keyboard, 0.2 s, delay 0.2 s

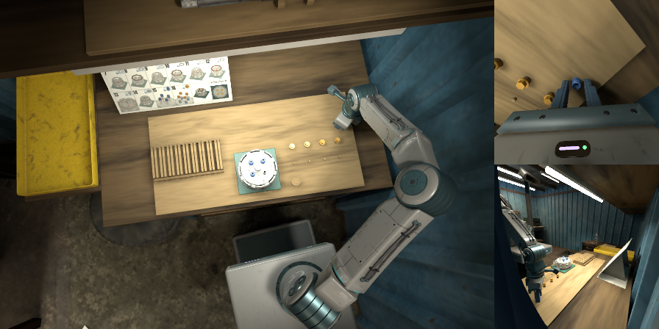R 337 1090 365, 0 100 -1, 60 0 80, 27. Base. Camera 1128, 0 98 19, 100 0 0

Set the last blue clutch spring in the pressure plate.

> x15
